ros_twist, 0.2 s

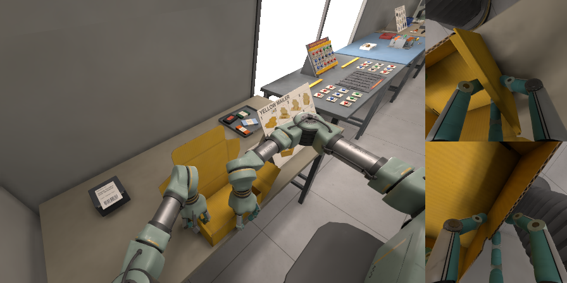R 430 -6 43, -10 1 -100, -99 4 10, 35, tips 0 -27 147, 22 13 147, -22 13 147. L 536 119 42, -5 -4 -100, -1 100 -4, 3, tips 0 15 144, 5 -4 142, -5 -4 141. Base. Camera 215 281 703, 60 -49 -64, -67 -74 -6

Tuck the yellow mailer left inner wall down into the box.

right_twist: {linear: {x: -0.004, y: 0.099, z: 0.124}, angular: {x: 0.04, y: -0.42, z: -0.32}}
right_gripper: {position: 0.036}
right_thumb: {thumb_x: 0.000, thumb_y: 0.006, thumb_z: -0.007}
right_index: {index_x: 0.000, index_y: 0.000, index_z: 0.000}
right_middle: {middle_x: 0.000, middle_y: 0.000, middle_z: 0.000}
left_twist: {linear: {x: -0.010, y: 0.076, z: 0.001}, angular: {x: 0.00, y: 0.00, z: 0.00}}
left_gripper: {position: 0.023}
left_thumb: {thumb_x: 0.000, thumb_y: 0.000, thumb_z: 0.000}
left_index: {index_x: 0.000, index_y: 0.000, index_z: 0.000}
left_middle: {middle_x: 0.000, middle_y: 0.000, middle_z: 0.000}
cmd_vel: {linear: {x: 0.000, y: 0.000}, angular: {z: 0.00}}
